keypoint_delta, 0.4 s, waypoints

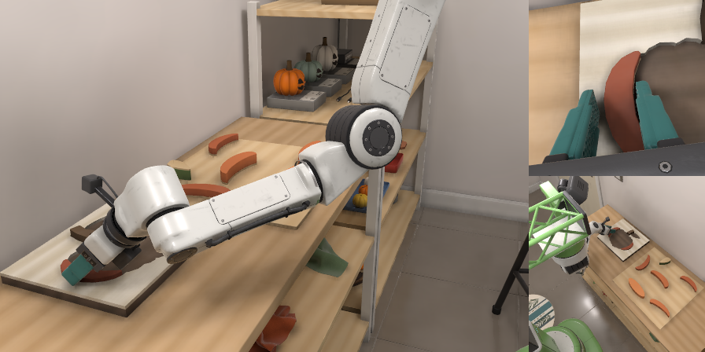R -316 500 797, -68 69 24, 34 0 94, 38. Base. Camera 540, -1 39 92, 100 2 0

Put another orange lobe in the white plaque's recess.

R502470509501501504498501496 B500500500
